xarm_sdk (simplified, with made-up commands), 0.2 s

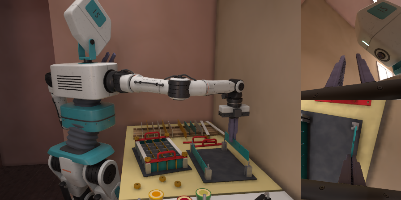R 245 -718 924, 1 0 -100, 55 -83 0, 2. L 233 -26 1330, -14 -65 74, -92 36 14, 30. Base. Camera -838 -883 1347, 85 48 -21, 48 -87 -3
right.set_servo_cartesian([245.4, -717.6, 923.6, 179.8, -0.6, 33.6])
right.set_gripper_position(14)
left.set_servo_cartesian([233.0, -26.4, 1329.6, 10.4, -40.8, 61.9])
left.set_gripper_position(200)
base.move(0.0, 0.0, 0.0)

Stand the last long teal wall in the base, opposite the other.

right.set_servo_cartesian([245.1, -717.2, 917.6, 179.9, -0.5, 33.6])
right.set_gripper_position(1)
left.set_servo_cartesian([233.0, -26.4, 1329.5, 10.4, -40.8, 61.9])
